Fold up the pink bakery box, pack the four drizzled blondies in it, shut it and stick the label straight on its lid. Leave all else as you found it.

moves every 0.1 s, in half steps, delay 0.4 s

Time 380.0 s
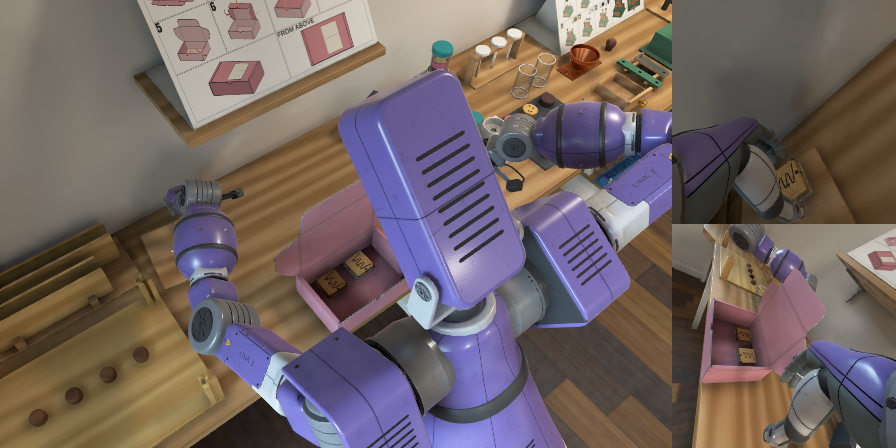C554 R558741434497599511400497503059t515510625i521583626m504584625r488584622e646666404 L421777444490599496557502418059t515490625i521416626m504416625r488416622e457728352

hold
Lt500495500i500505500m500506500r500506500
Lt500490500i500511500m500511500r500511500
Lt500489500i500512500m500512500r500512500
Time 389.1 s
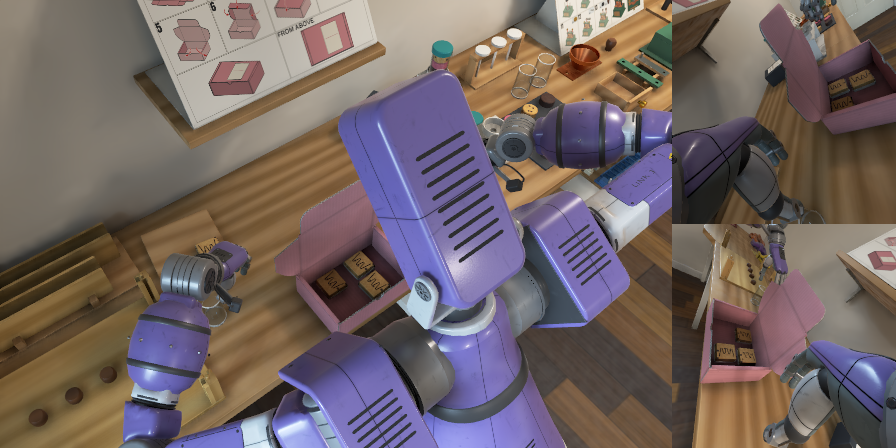C554 R558741434497599511400497503059t515510625i521583626m504584625r488584622e646666404 L453753391491599504469501405055t515489625i521419625m504419625r487418621e438727297

L465556584500448503500
L473562568500460503500
L482550549503472502500
L493530525503484502500
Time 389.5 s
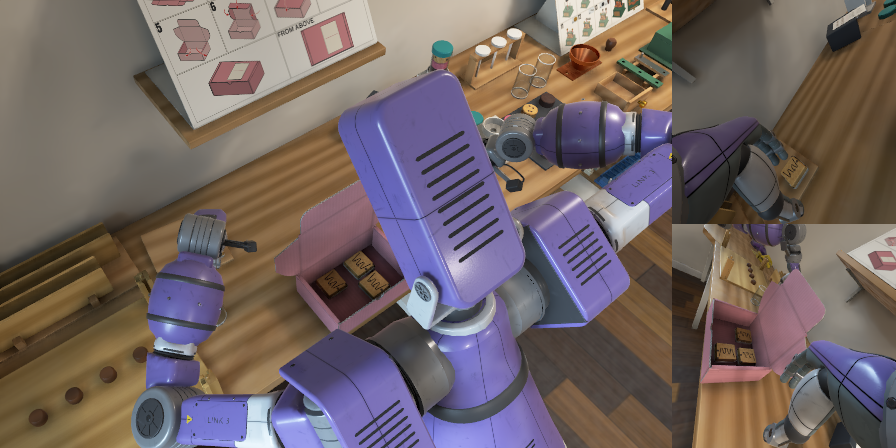C554 R558741434497599511400497503059t515510625i521583626m504584625r488584622e646666404 L442754412490600500517501401055t515489625i521419625m504419625r487418621e442732318

L501510508
hold
hold
L503500502
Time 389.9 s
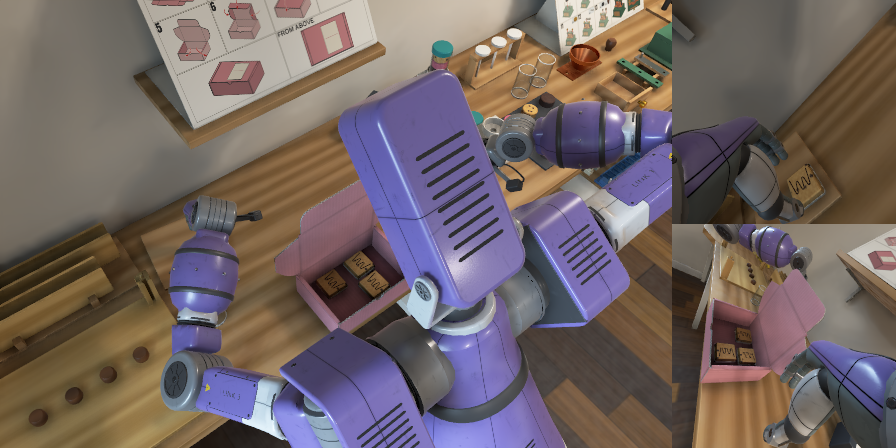C554 R558741434497599511400497503059t515510625i521583626m504584625r488584622e646666404 L436764424490599496544501410055t515489625i521419625m504419625r487418621e448735332

hold
hold
L502500501
hold
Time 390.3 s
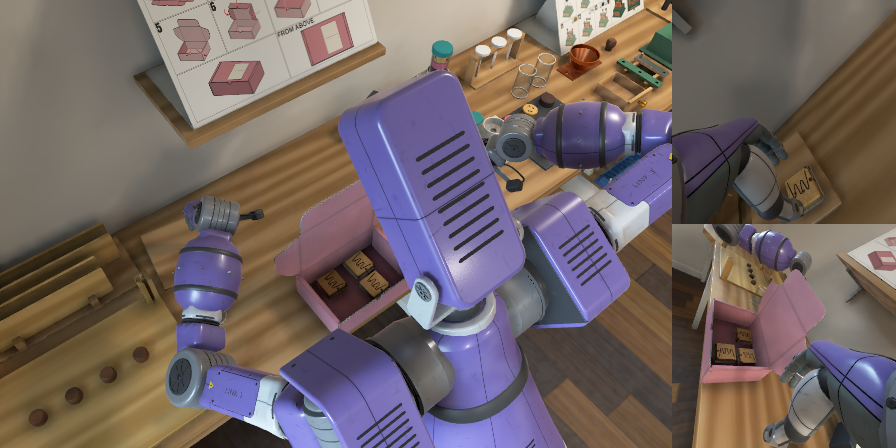C554 R558741434497599511400497503059t515510625i521583626m504584625r488584622e646666404 L435766426490599497548502412055t515489625i521419625m504419625r487418621e449736333

hold
hold
L500522500500502500500t500502500i500497500m500497500r500497500
L500542500
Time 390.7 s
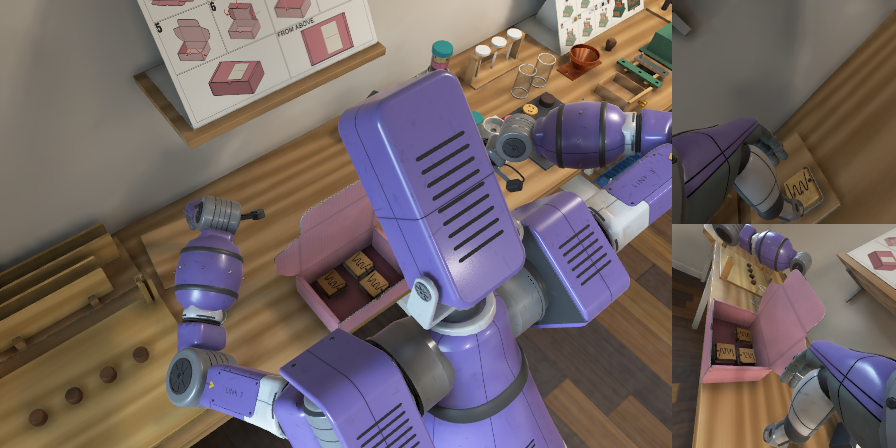C554 R558741434497599511400497503059t515510625i521583626m504584625r488584622e646666404 L436766427490599497548502412055t515489625i521419625m504419625r487418621e449736333

L500544500
L500530500
L500524500
L500522500
L500522500
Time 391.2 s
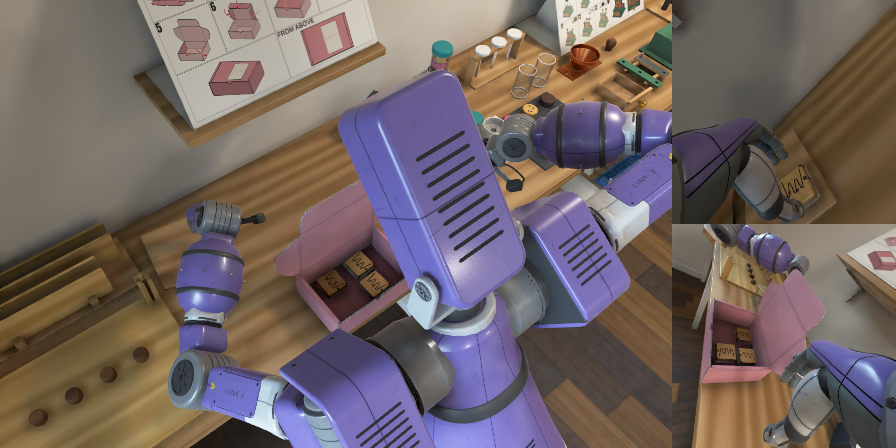C554 R558741434497599511400497503059t515510625i521583626m504584625r488584622e646666404 L436771427490599497547502412058t515490625i521417625m504416625r487416621e450738333

L500520500
L500512500
hold
hold
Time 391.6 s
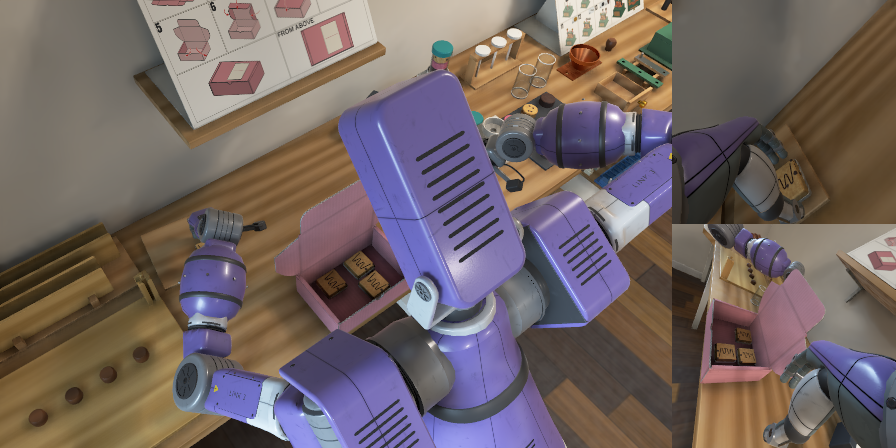C554 R558741434497599511400497503059t515510625i521583626m504584625r488584622e646666404 L436776427490599497547502412059t515490625i521416625m504416625r487415621e452740332

hold
hold
L498500499
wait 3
Lt500494500i500506500m500505500r500506500
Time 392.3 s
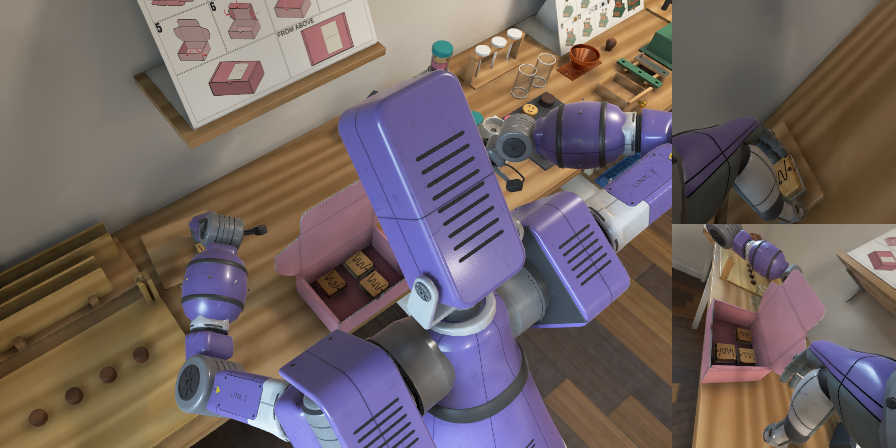C554 R558741434497599511400497503059t515510625i521583626m504584625r488584622e646666404 L436779427490599497547502412059t515490625i521416625m504416625r487415621e452741332

Lt500489500i500511500m500511500r500511500
Lt500488500i500512500m500512500r500512500
Lt500498500i501500500m500499500r500501500
Lt500495499i500499500r501500500
Lt500494499r501500500
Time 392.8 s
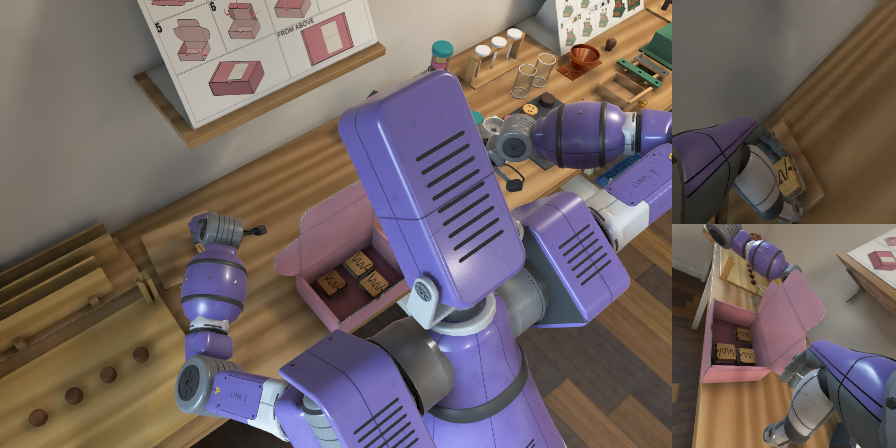C554 R558741434497599511400497503059t515510625i521583626m504584625r488584622e646666404 L435779427490599497547502412054t515488625i521419625m504418625r487418621e452741331

Lt500493499i500503500m500502500r500501500
Li500504500r500501500
L500490500
L500472497i500505499
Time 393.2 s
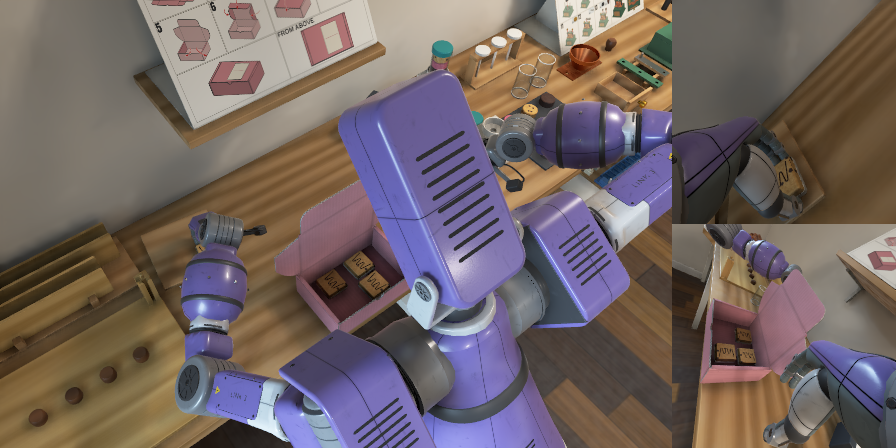C554 R558741434497599511400497503059t515510625i521583626m504584625r488584622e646666404 L435779427490599497547502412049t515485625i521421626m504420625r487422622e452741331

L502454494500504500500t500494499m500502499
L505444486500508500500
L514432473500516500500i500503500
L521414456500526500500e461470462
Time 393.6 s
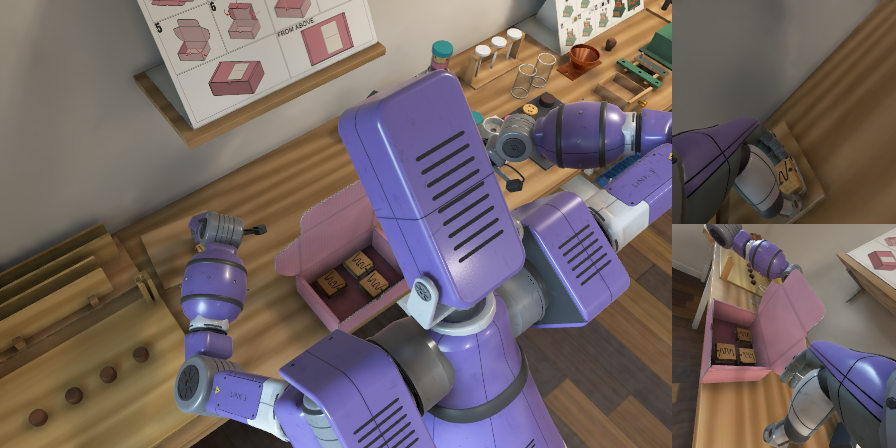C554 R558741434497599511400497503059t515510625i521583626m504584625r488584622e646666404 L435778426490599497547502412047t515484624i521422626m504422625r487422622e452740331

L532414436498540499500
L540432415497554500500
L548462405497562500500
L547484403498566499500
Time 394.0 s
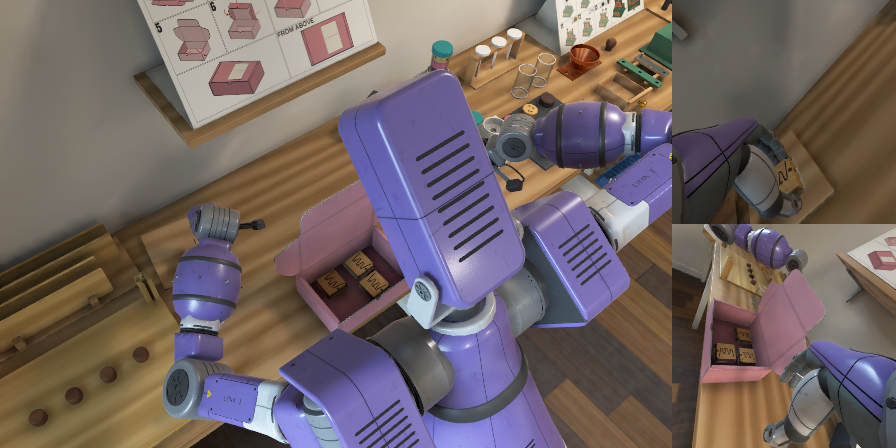C554 R558741434497599511400497503059t515510625i521583626m504584625r488584622e646666404 L438765422489599498539503408045t515483624i521423625m504422625r487422622e449737329

L549496401497568498500
L549500401497566498500
L550502400497568498500
L550502402498568499500
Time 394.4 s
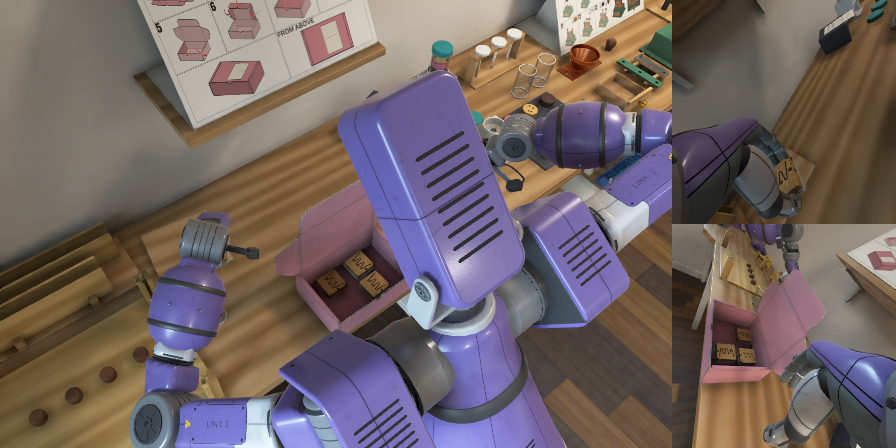C554 R558741434497599511400497503059t515510625i521583626m504584625r488584622e646667403 L446752404488599502500502400045t515482624i521423625m504423625r488422622e440731313

L564504413498566499500i500504499m500502500r500501500
L585508432498560499500
L603514468498544496500
L614518510498526496500
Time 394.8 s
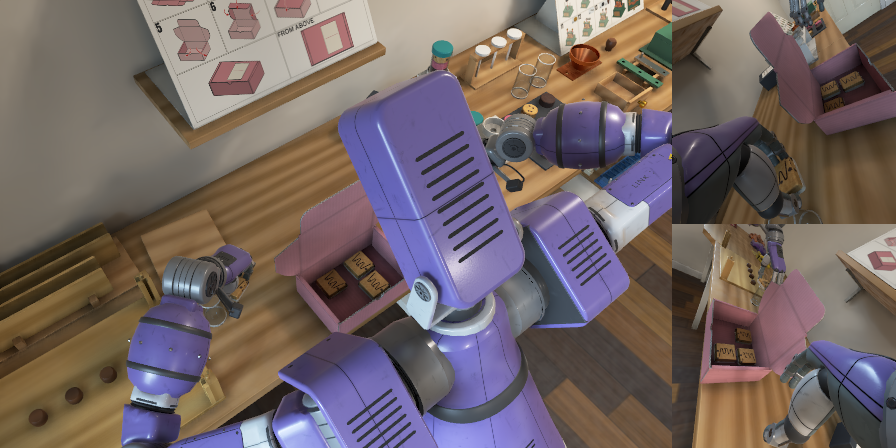C554 R558741434497599511400497503059t515510625i521583626m504584625r488584622e646667403 L457752384490599506452501412044t515482624i521423625m504423625r488422622e438725293

L615520541500512497500
L611518553
L610518554
L607518555501500498500
